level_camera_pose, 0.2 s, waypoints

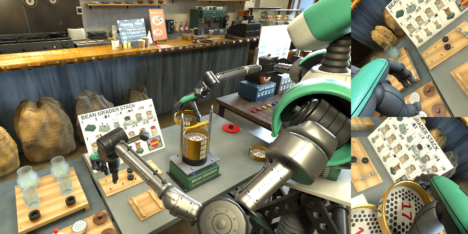R 61 506 983, 3 100 -2, -89 3 46, 96, tips 15 -16 120, 21 114 119, 4 114 120, -12 112 119, -27 107 101. L -205 525 598, 0 100 -1, 57 0 -82, 37, tips 15 -21 125, 24 -73 126, 6 -73 125, -10 -40 66, -21 -39 59. Base. Camera 790, 1 45 89, 100 -1 0
R515626496503600498411503546096t500500500i500500500m500500500r500500500l500500500 L449631399500600499557500418037t500500500i500500500m500500500r500500500l500500500 B500500500

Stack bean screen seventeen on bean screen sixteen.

R521627484504600498416504554096t499516504i499485505m501495501l499503498 L449631399500600499557500418036m500500501l500500499
